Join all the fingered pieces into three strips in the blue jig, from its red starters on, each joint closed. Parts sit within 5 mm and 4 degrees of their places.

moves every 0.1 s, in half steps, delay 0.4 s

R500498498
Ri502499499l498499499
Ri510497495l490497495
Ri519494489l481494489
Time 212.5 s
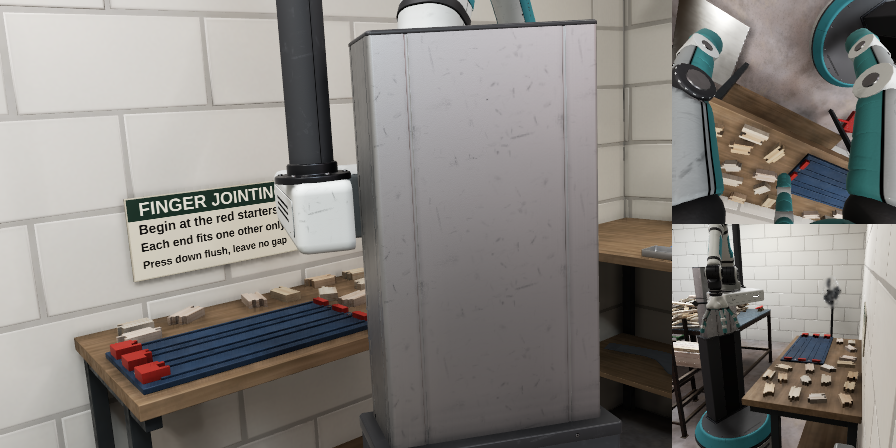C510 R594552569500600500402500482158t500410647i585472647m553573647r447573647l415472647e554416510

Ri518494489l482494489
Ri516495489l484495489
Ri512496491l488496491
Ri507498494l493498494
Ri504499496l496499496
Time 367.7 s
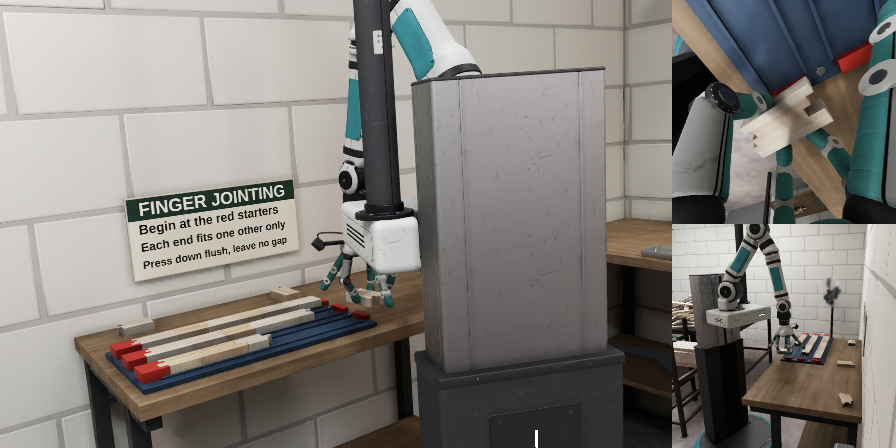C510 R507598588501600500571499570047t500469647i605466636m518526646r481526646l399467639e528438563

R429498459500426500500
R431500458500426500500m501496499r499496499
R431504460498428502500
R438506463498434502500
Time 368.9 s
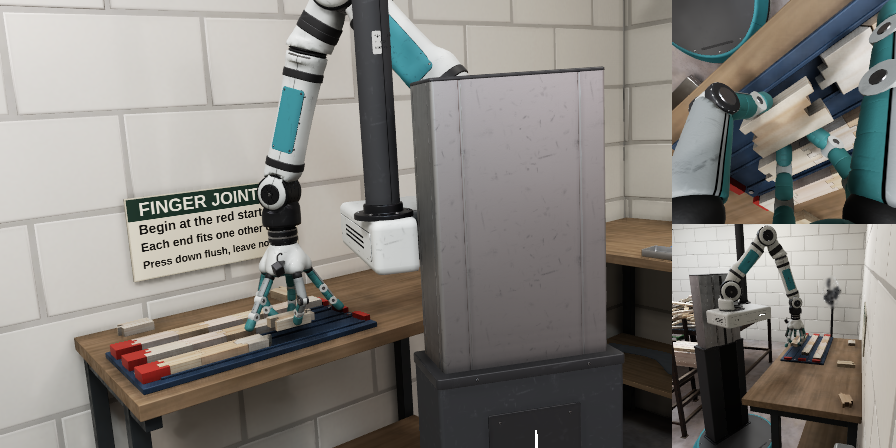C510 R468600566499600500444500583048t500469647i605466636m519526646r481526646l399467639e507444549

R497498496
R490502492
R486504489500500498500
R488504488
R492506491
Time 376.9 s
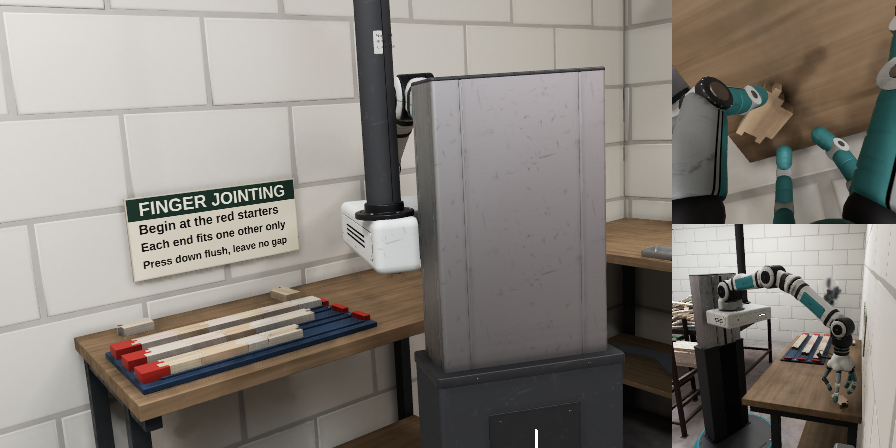C510 R531602705500600500422500562060t500462647i612464629m522531646r477531647l391465633e544495614

hold
R502498498500500500500
hold
R502498498500498500500
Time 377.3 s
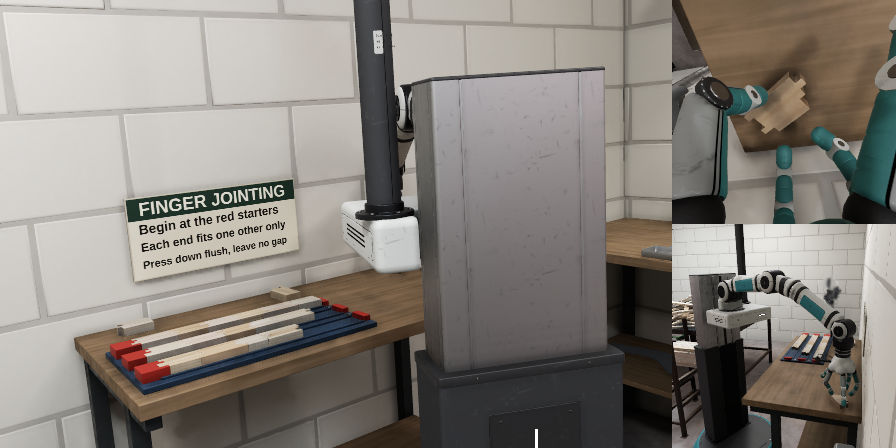C510 R534602709500600500412500547060t500462647i613463629m522531646r478531647l391465633e545500615

R502498498500494500500
R502502498500490500500
R502506500500486500500
R502510500500486500500
R502514498500490500500
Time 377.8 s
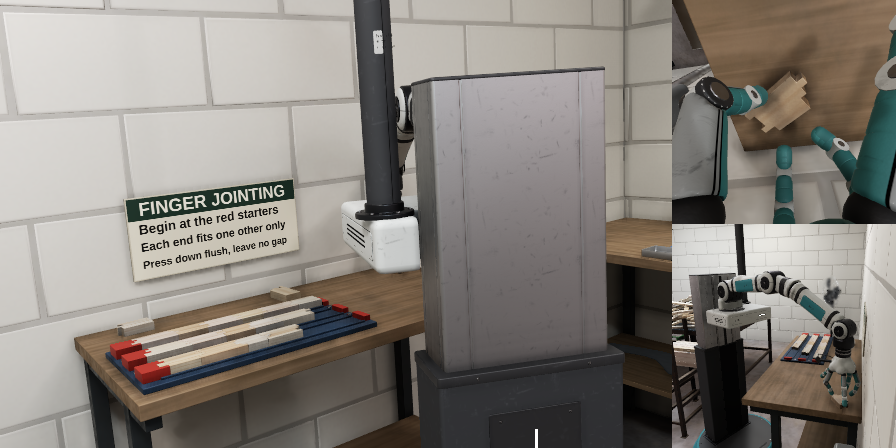C510 R534602709500600500411500545060t500462647i613463629m522531646r478531647l391465633e545500615

R502518498
R502522498
R502524498t500503500m500499501r501498500
R502518498t500506500m498496501r504495500
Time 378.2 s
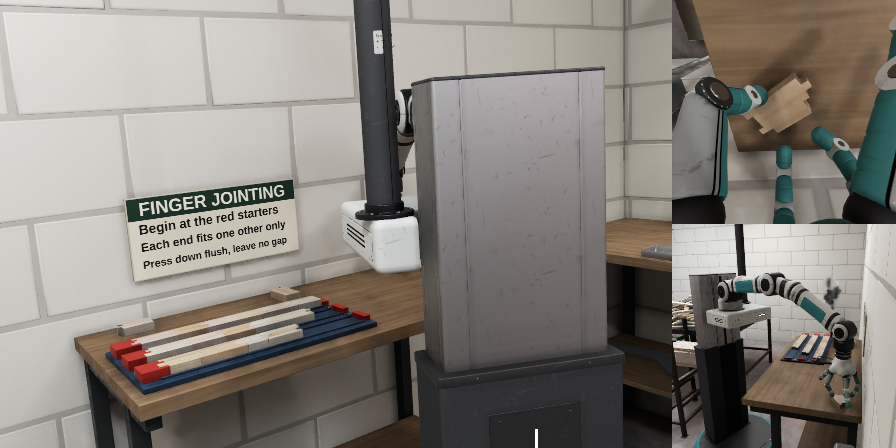C510 R534604709500600500407500536060t500462647i613463629m522531646r478531647l391465633e545502615

R502510498t500509499m496493500r505492499
R502504498t500506500m494491500r503495500
Rm496495500
Rt500503499m499499499r501498499
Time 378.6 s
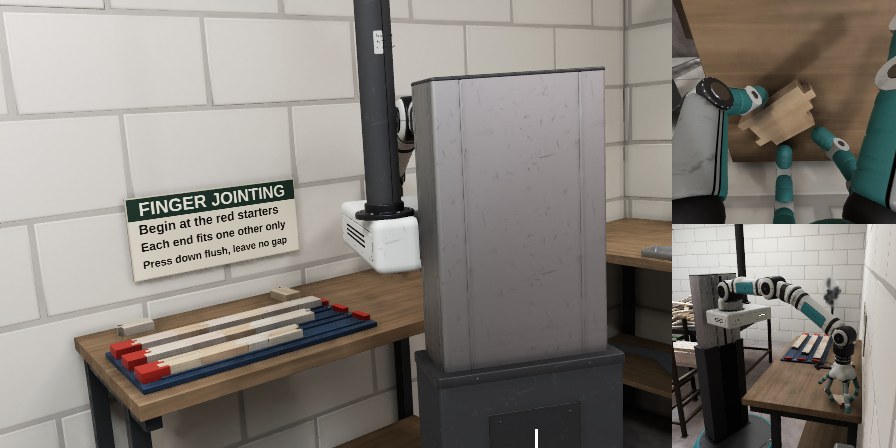C510 R534609709500600500407500536058t500463647i613463629m522531647r478530647l391465633e545506616

Rt500505497i495501504m499498498r502496498l499499499
R502498498i494502505m500498498l501500501
R502486498i494502505l502500501
R502470498t500504499i495502504l502501501
R501456496i495502504m499497499l502501501
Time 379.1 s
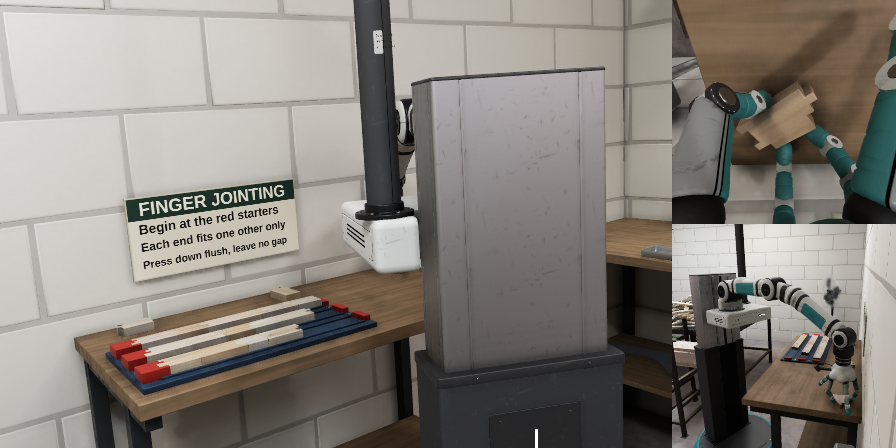C510 R534610709500600500407500536048t500468648i613463629m518526648r481526647l391465633e545507616

R501450494i495502504l505502503
R494456479500504500500i495501503r501497499l505502504
R486466460500506500500
R478478437500508500500i497501502m500497499l503501502
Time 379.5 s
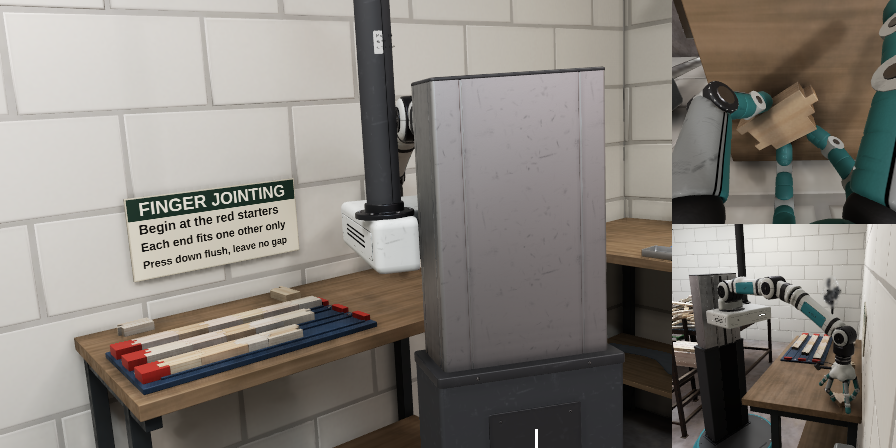C510 R534607709500600500407500536048t500468646i607465634m519526647r482526647l394465635e545505616

R472490420500510500500
R465498403500512500500
R460498388498514500500
R456498378498514500500
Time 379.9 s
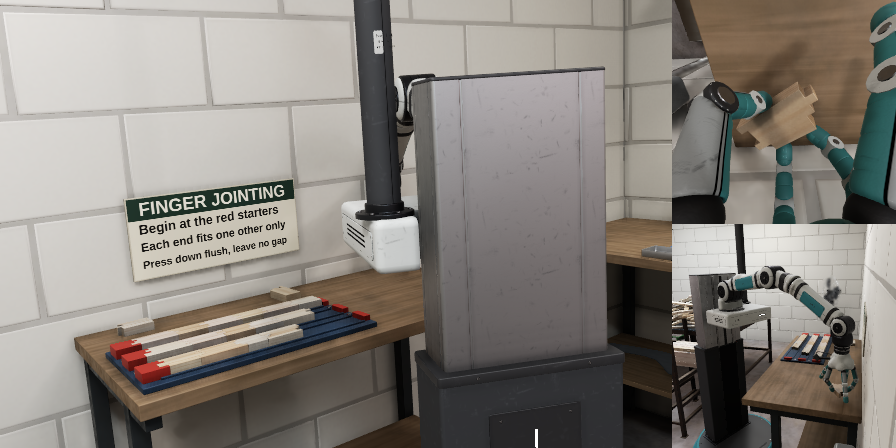C510 R532599705500600500407500538048t500468647i601467638m519526646r482526647l398467638e544492613

R455498376498514500500
R455498374498516500500
R455498376498516500500r500496499
R455500376498516500500
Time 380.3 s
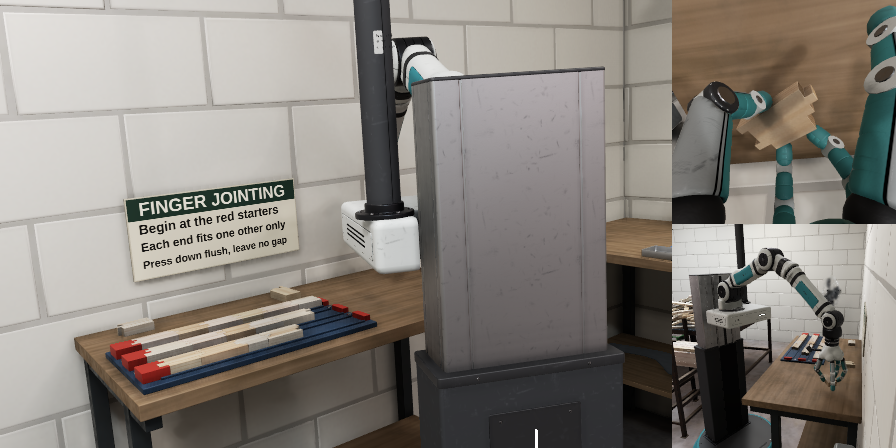C510 R524598685500600500411500546048t500468647i599468639m519526646r482526647l400468639e540473605

R455500376498514500500
R455498376498514502500
R456498378498516502500
R456498378498516500500
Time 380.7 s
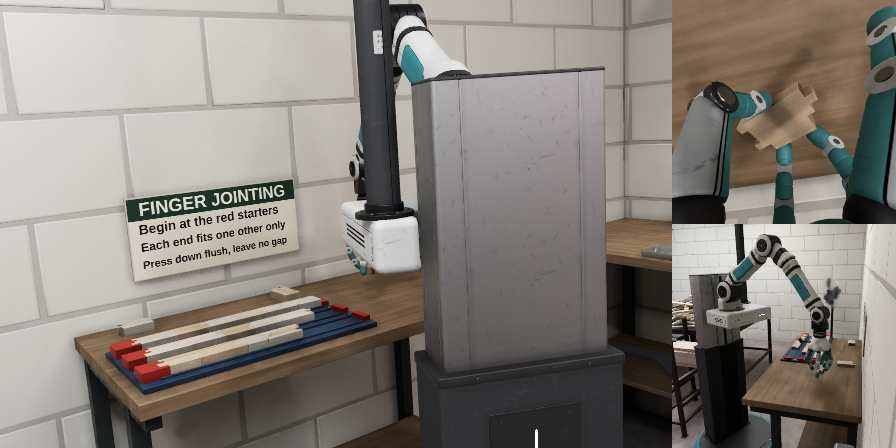C510 R514598658500600500417500556048t500468647i599468639m519526646r482526647l400468639e535459593

R454498377498516500500
R454498377500516500500
R456498378500514500500
R456500378498514502500
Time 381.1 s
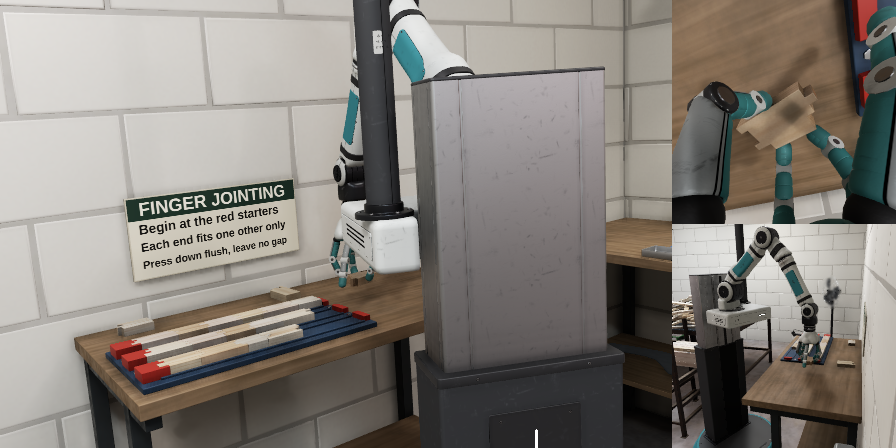C510 R504598632500600500424500565048t500468647i599468639m519526646r481525647l400468639e529449582

R456504378498516502500
R460504388498514500500
R466504407498512500500
R477504433498508502500t500505498m501498500r500496499
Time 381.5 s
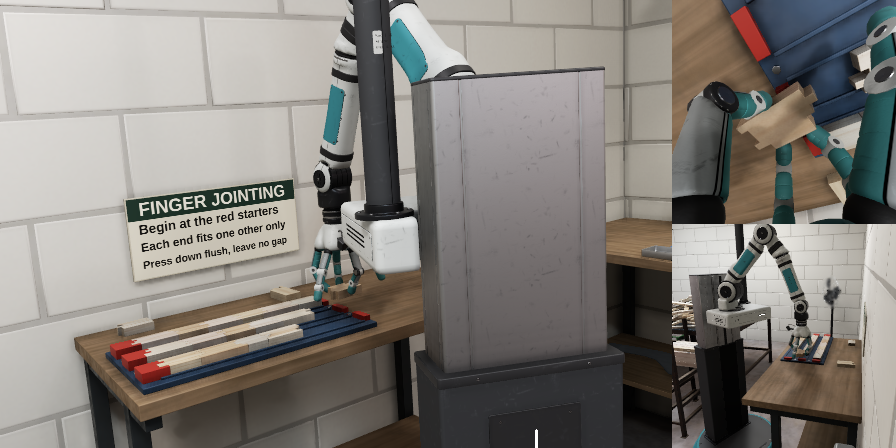C510 R493598605501600501433500574048t500468647i599468639m519526646r481525647l400468639e522444569

R486502462498504502500
R495500485498502500500
R499498496
hold
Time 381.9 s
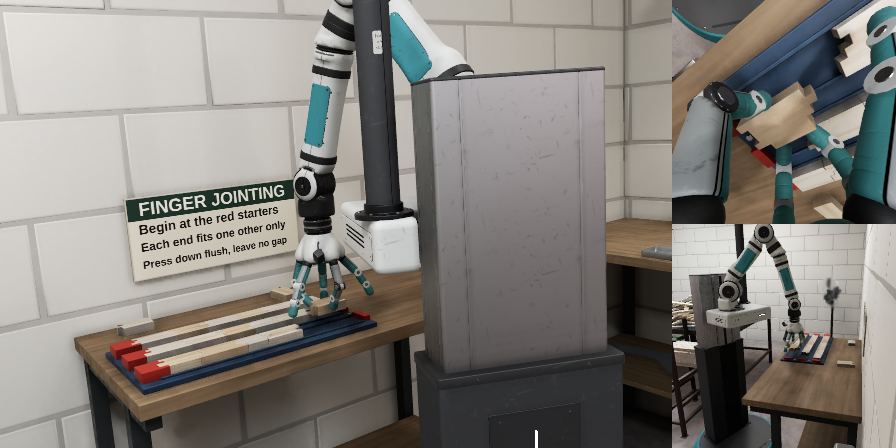C510 R484599581500600501441500581048t500468647i599468639m519526646r481525647l400468639e515442558

hold
hold
R493502493
R483506487500498498500
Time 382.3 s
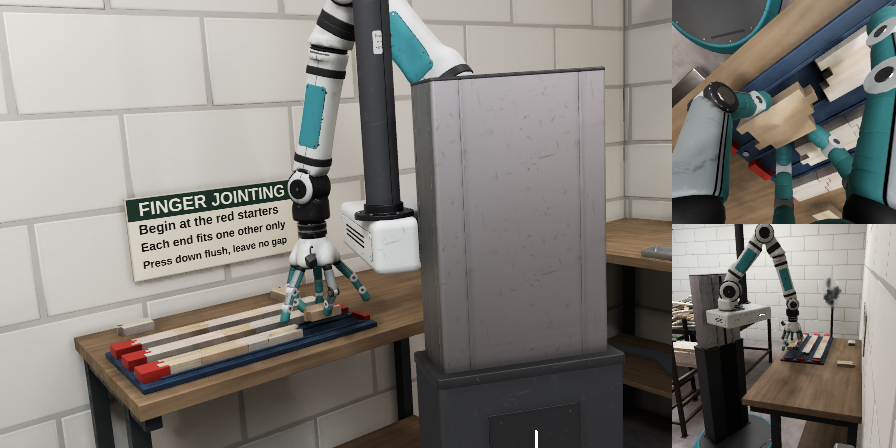C510 R482599576500600500443500582048t500468647i599468639m519526647r481525647l400468639e514442555

R481506485
R486504491
R493508495
R500512498
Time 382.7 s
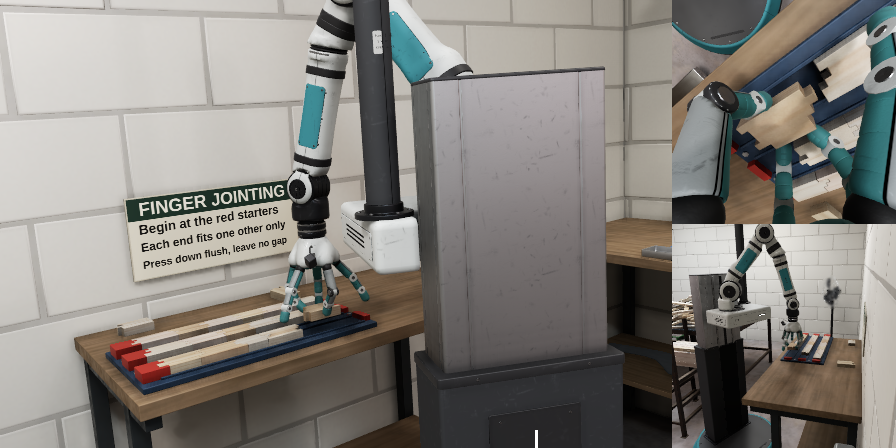C510 R482599575500600500443500582048t500468647i599468639m519526647r481525647l400468639e513442555

R502516498
R502518498
R502520500
R502516500
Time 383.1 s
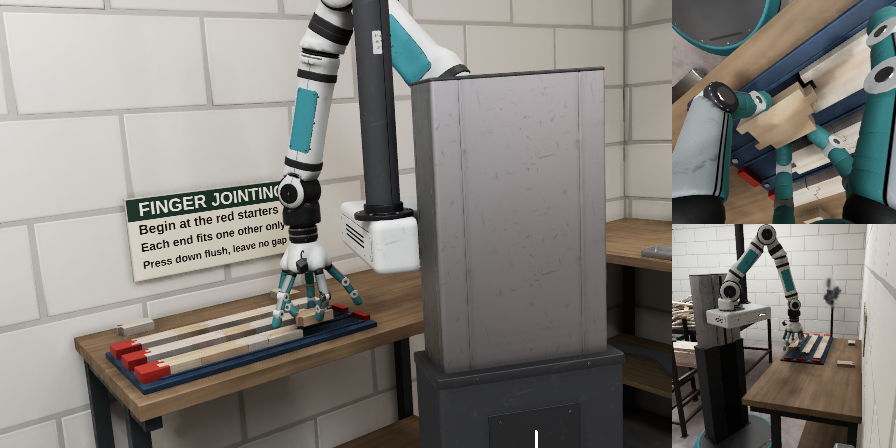C510 R478601573501600500442501581048t500468647i599468639m519526647r481525647l400468639e510444555

R500510498
R497504496
hold
hold
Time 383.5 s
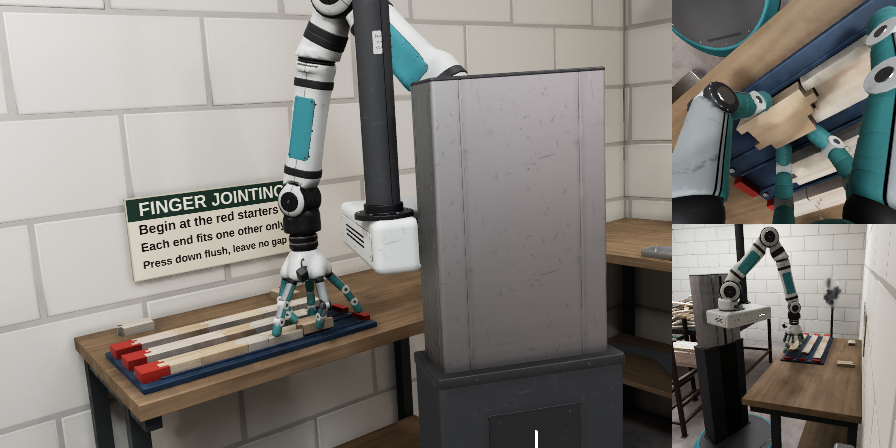C510 R478606573501600500442501581048t500468647i599468639m519526647r481525647l400468639e507447557

hold
R502498498t500502499m500499499r500498499
R502496498t500501500m500500501r501500500
Rt500499500m500501500r500501500
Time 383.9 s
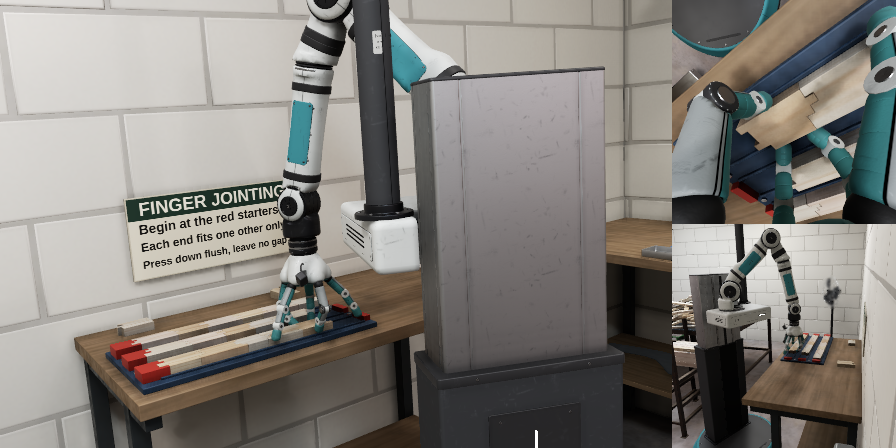C510 R477607573501600500442501581048t500468647i599468639m519526647r481525647l400468639e505448557

R502496500m501501500r499501500
R502490500t500499500
R502482500t500499500m502501500r499501500
R502474500t500495500i501500499m503504500r497504500l499500499
R500470502i507498495m502503500l493498495
R493470518500504500500i509497493l492497494
R485476538500510500500i510496492l492497494
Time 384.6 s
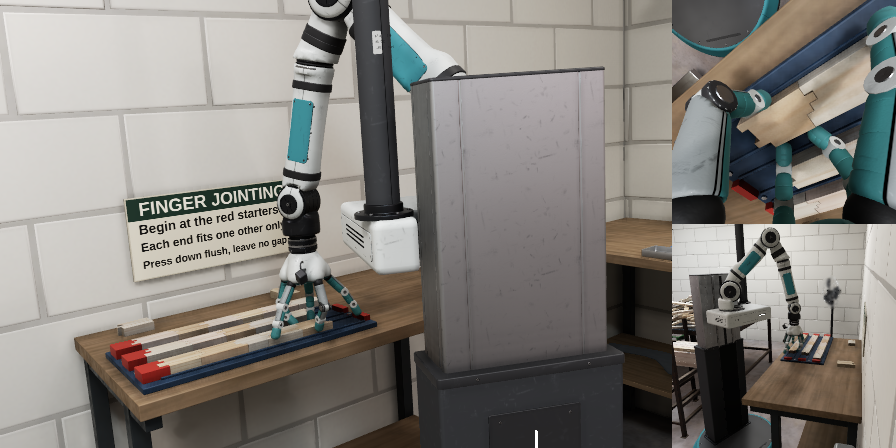C510 R477606573501600500442501581051t500467647i599468639m520528647r480527647l400468639e506447557

R471486569500516500500i508497494l494498495
R459496594500522500500l495498496
R450498612500526500500i503499498
R447498616502526500500l497499498
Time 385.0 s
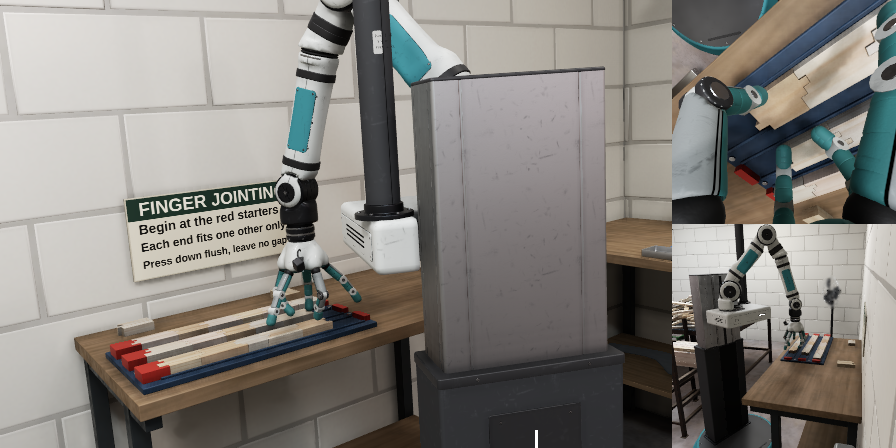C510 R476600576501600500444501583059t500462647i606466635m522530647r478530647l394466635e510444555

R448500618502526502500
R448500618502528502500
R449504616502528502500
R450508612502526502500
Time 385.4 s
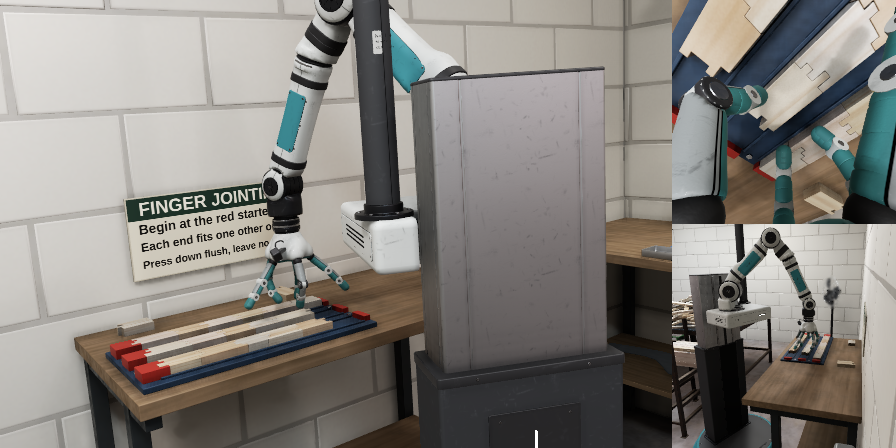C510 R466599597501600499459501591060t500462647i613463629m522531647r477531647l388464630e509448563

R456508598502522502500
R464506578502518502500
R479504549502512502500
R492502522500506502500
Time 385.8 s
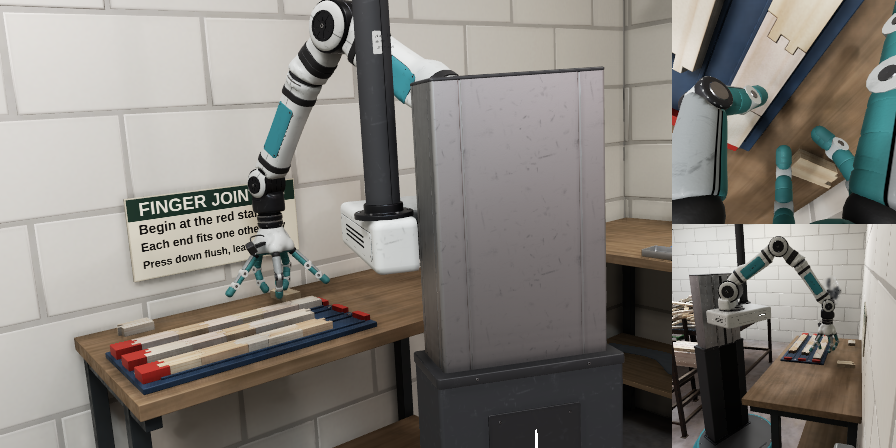C510 R455600623501600499478501598060t500462647i612463630m522531647r477531647l387463629e505459575

R499498506
R500498500
hold
R502498498
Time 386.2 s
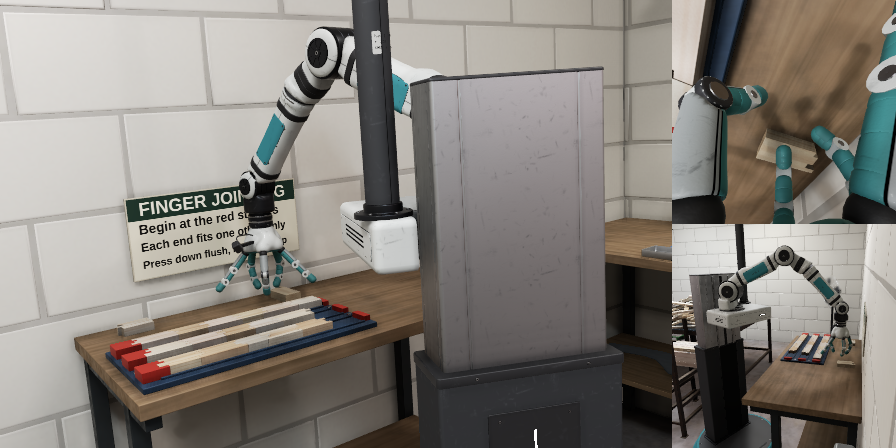C510 R448602638500600500490500599060t500462647i612463630m522531647r477531647l387463629e502471583

hold
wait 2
R504496499
hold
hold
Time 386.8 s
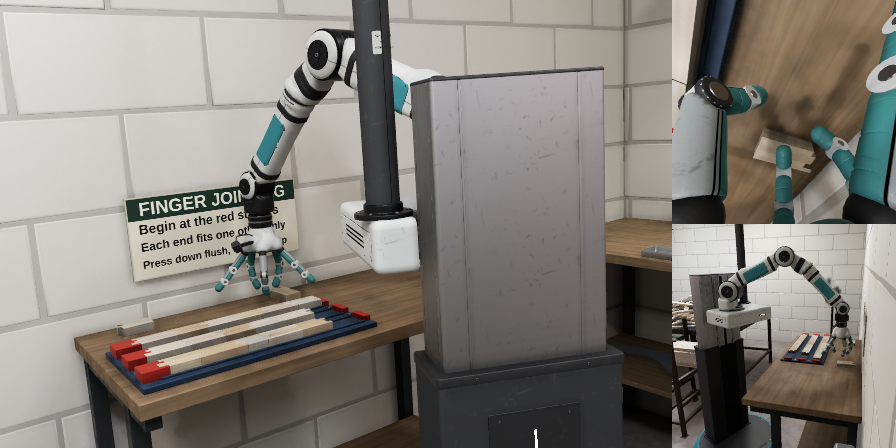C510 R448602638500600500490500600060t500462647i612463630m522531647r477531647l387463629e502471583

hold
R502510498
R502522498
R504530497
R502530500
R502524500
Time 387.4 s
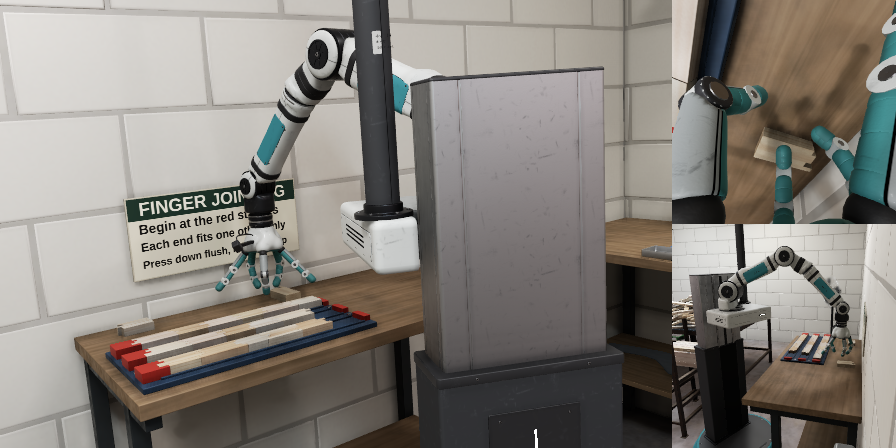C510 R448602638500600500490500600060t500462647i612463630m522531647r477531647l387463629e502471583

R504514499
R510504500
R517500503
R525498505
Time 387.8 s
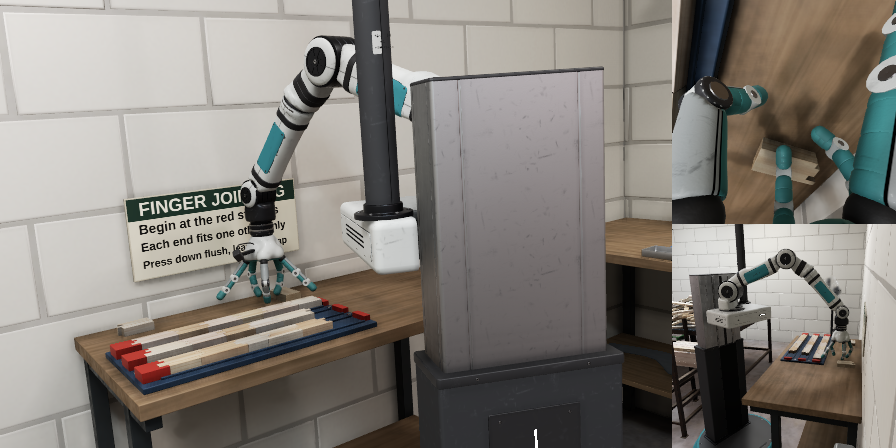C510 R448608638500600500490500600060t500462647i612463630m522531647r477531647l387463629e500475585

R532498506
R536498507
R536498509
R533498512
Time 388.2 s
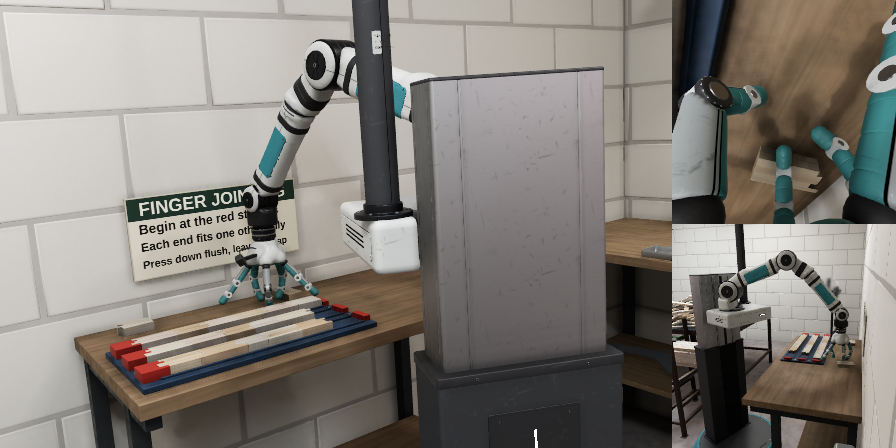C510 R449610639500600500490500600060t500462647i612463630m522531647r478530647l387463629e500476586

R531498514
R525496513
R518494511
R509486504
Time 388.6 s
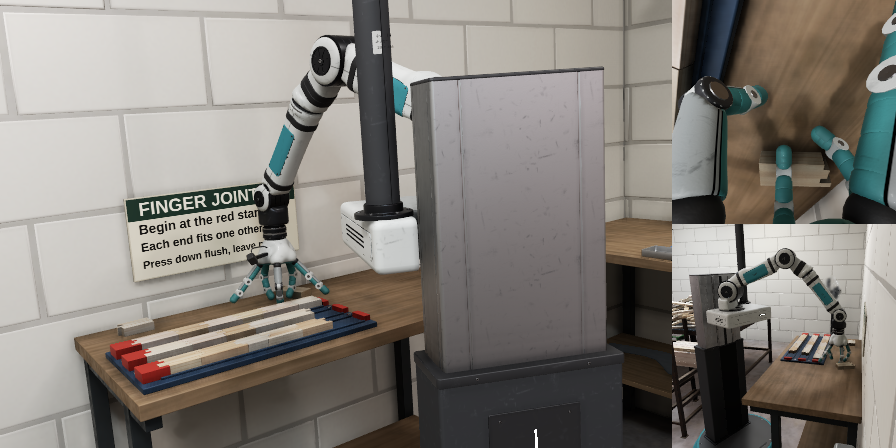C510 R456610641500600500490500600060t500462647i612463630m522531647r478530647l387463629e504474587

R502476498
R499466494
R502464498502502500500
R504472511500510500500
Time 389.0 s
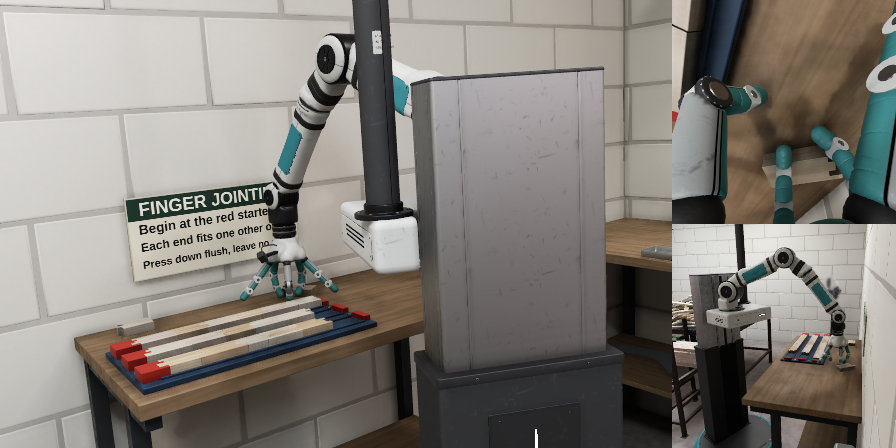C510 R461610644500600500490500600060t500462647i612463630m522531647r478530647l387463629e506473589

R510484529500520500500
R520492559500538500500
R526494579500550500500
R521496567500542500500
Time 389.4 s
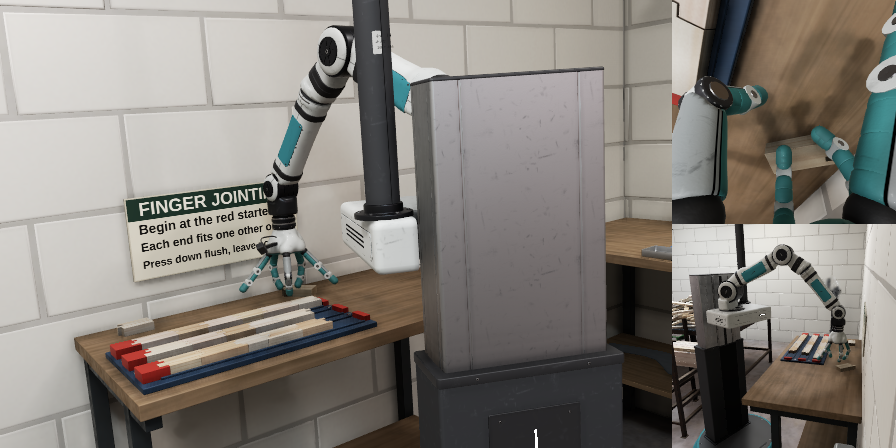C510 R461604644500600500491499600060t500462647i612463630m522531647r478530647l387463629e508469587

R514498542500528500500
R507498517
hold
R502496498
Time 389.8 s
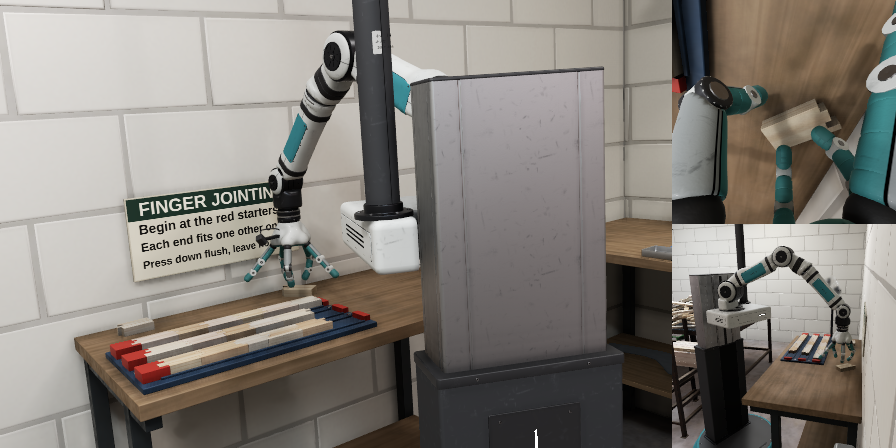C510 R465602655500600500517500599060t500462647i612463630m522531647r478530647l387463629e510473592

hold
R502500500
R502510502
R503522504500498500500
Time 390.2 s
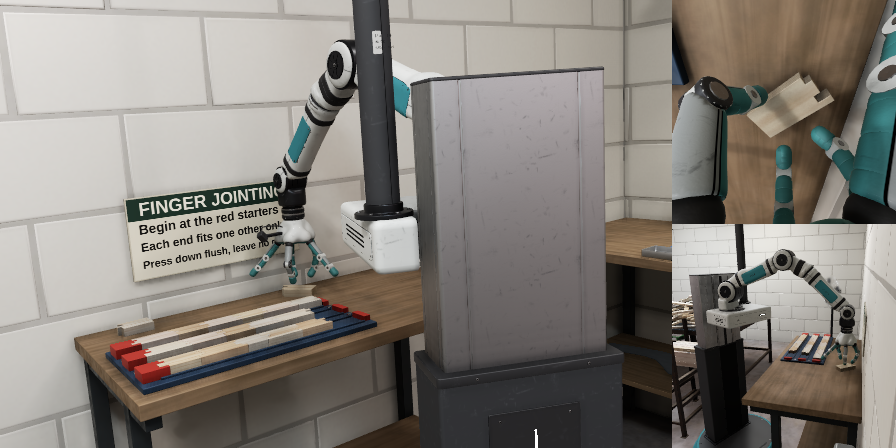C510 R466602661500600500529500596060t500462647i612463630m522531647r478531647l387463629e511476594

R503528504
R503530504t500502500m499498500r501499500
R502522500t500506500m497495500r503496500
R502514498t500509500m495493500r505493500
Rt500511500r507491500
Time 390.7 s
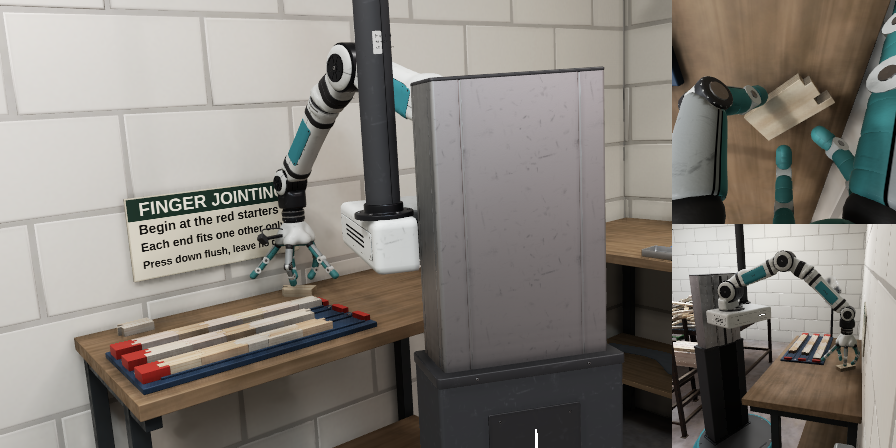C510 R466604662500600500528500596060t500462647i612463630m522531647r478531647l387463629e511478595

Rt500503500m496495500r503496500
Rt500503499m498497499r501498499
R502500500t500505497i498501502m498496498r501497498l503501502
R502498500i496501504l505501504
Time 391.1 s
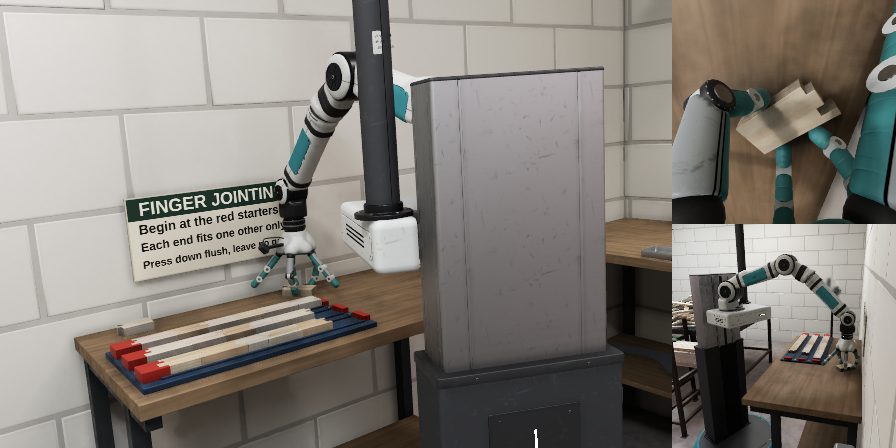C510 R466610662500600500528500596051t500467647i612463630m520527647r480527647l387463629e510482596

R502486498i495502504l505502504
R502472498i496501504l506502505
R504458497i497501503m499496498l506502505
R505450495500498500500i495502504r500497498l506502504
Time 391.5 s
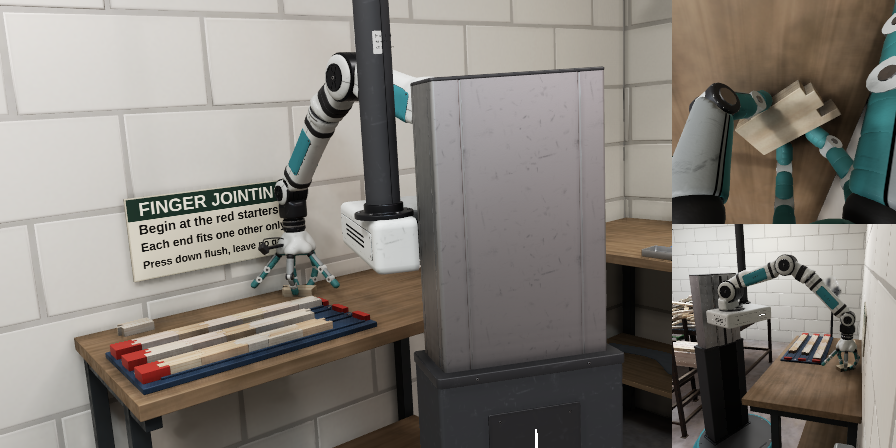C510 R466610662500600500528500596047t500468647i612464630m518526647r482526647l388464630e510482597

R510454480500494500500i497501502l505502504
R517464460500488500500i499500500
R529480431500478500500
R541492408500470500500
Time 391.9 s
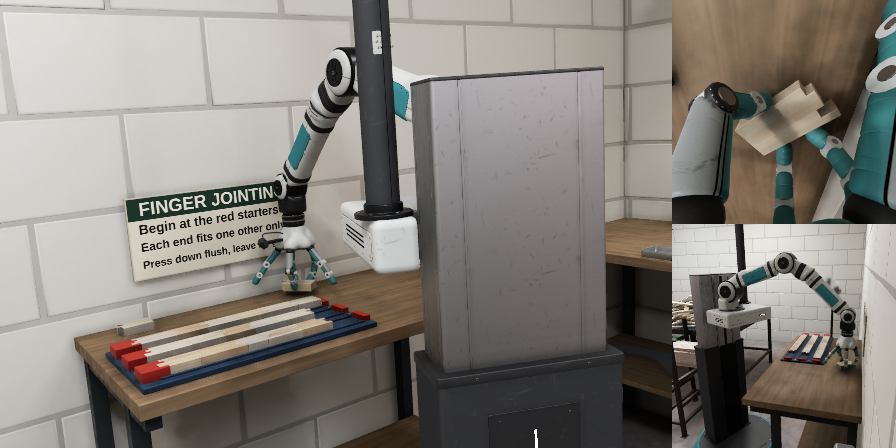C510 R466605662500600500528500596047t500469647i607465634m518526647r482526647l395466636e511478595

R546498393500464500500
R549498386500462500500
R551498384500462500500
R551498384498462498500
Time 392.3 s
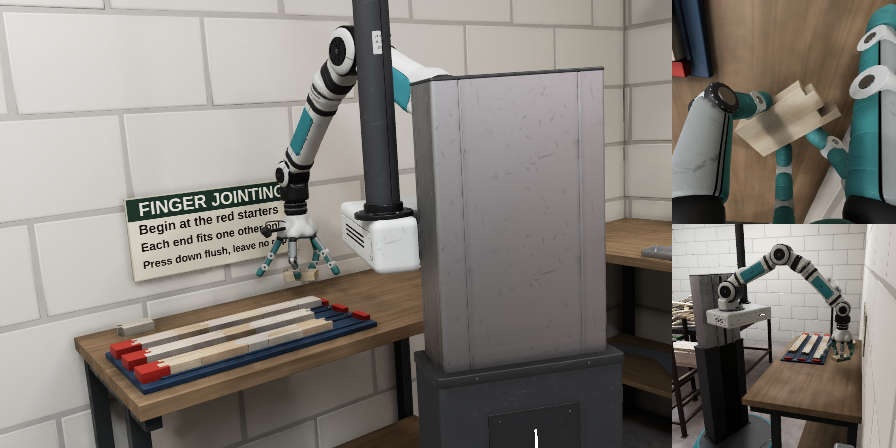C510 R469598654500600500518500598047t500469647i600467640m518526646r481526646l399468639e513468590

R551498384498462498500m500496499r500497500l500500499
R551500384500462498500
R551502384500462500500
R547504387498464500500
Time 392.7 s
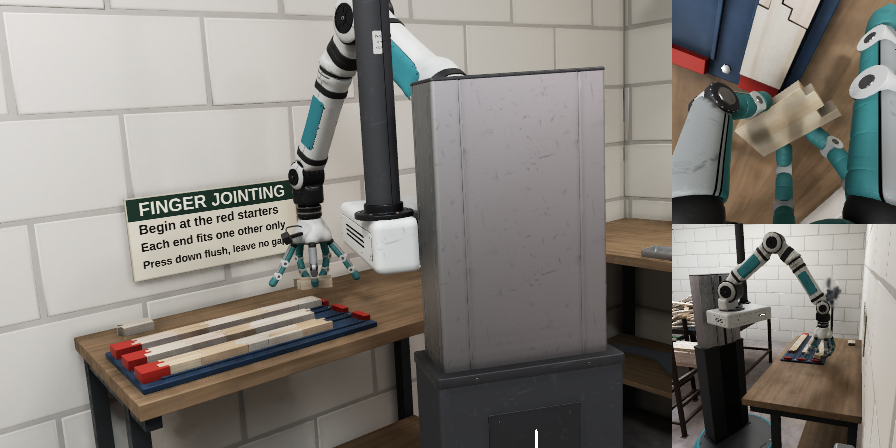C510 R480598630500600501490499600047t500469647i600467640m518526646r481526646l400468639e517454580

R542504402498468498500
R534502422500474498500
R523502451500484500500
R513500475498492500500
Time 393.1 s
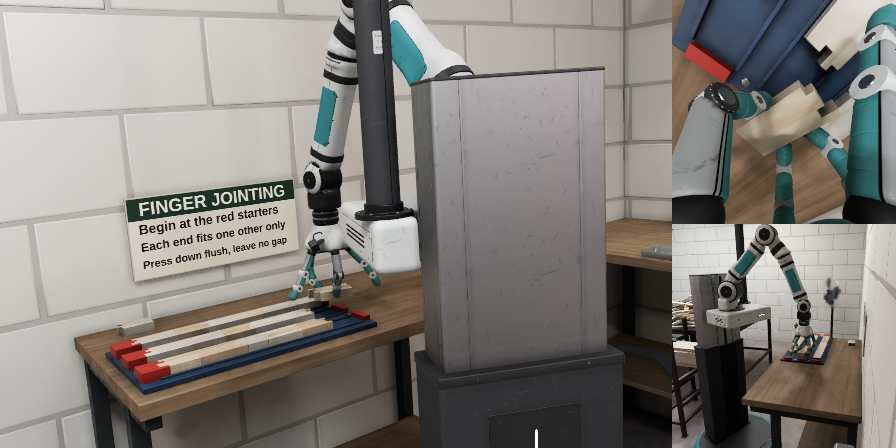C510 R490598605500600501462499592047t500469647i600467640m518526646r481526647l400468639e520444569

R506500491
hold
hold
hold
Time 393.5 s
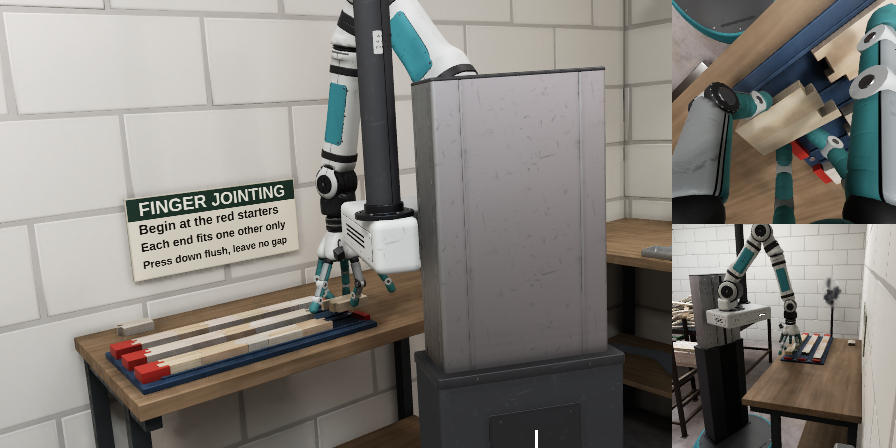C510 R497599588500600501445499583047t500468647i600467640m518526646r481526647l400468639e521441562

hold
hold
hold
R502498500
